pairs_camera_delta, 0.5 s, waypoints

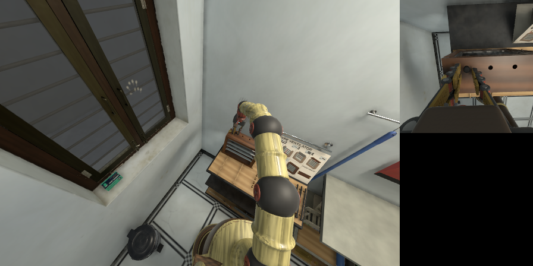R 302 -8 1107, 3 60 80, 84 43 -34, 26. Base. Camera 1157, 0 -63 -77

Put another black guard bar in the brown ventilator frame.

position x=+28 y=-6 z=-64 | base forward=+0 left=+0 turn_left=+0.0
